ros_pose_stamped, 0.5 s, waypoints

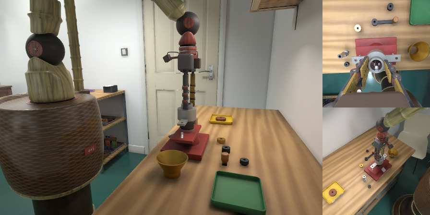R 526 196 185, 0 0 -100, 7 -100 0, 42. Base. Camera 755 -520 346, -42 88 -23, 91 42 -3
pose: {position: {x: 0.5259, y: 0.1957, z: 0.1853}, orientation: {x: 0.999, y: 0.037, z: -0.001, w: 0.000}}
gripper: {position: 0.0423}
base: {forward: 0.0000, left: 0.0000, turn_left: 0.000}

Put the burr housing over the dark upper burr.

pose: {position: {x: 0.5254, y: 0.1952, z: 0.1791}, orientation: {x: 0.999, y: 0.035, z: 0.000, w: 0.002}}
gripper: {position: 0.0344}
base: {forward: -0.0003, left: 0.0005, turn_left: 0.000}
